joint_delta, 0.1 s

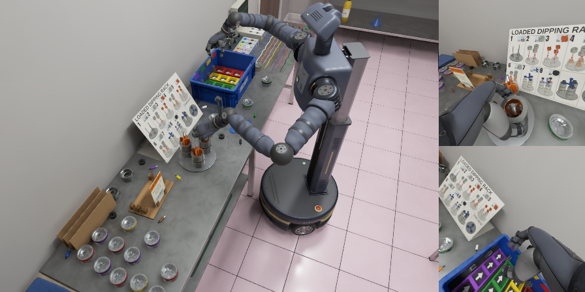R joints 71 70 -48 114 71 -85 46, 521 -329 313, 1 9 -100, 100 -10 0, 40, tips 15 19 125, 23 74 125, 7 74 125, -10 40 66, -21 39 60. L joints 69 45 -76 103 44 -59 88, 620 127 158, 11 -44 -89, -97 -26 0, 56, tips 15 -11 124, 23 -82 125, 6 -83 125, -10 -43 56, -22 -42 51. Torso joints 725. Base. Camera 571 1276 1305, -2 -67 -74, -100 6 -4

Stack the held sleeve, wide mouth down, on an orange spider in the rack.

R500501500501501500500499t500501500i500501500m500500499l500500500 L494500494498490510506485t503468493i499517497m500515497r500500500l500500500 B500500500
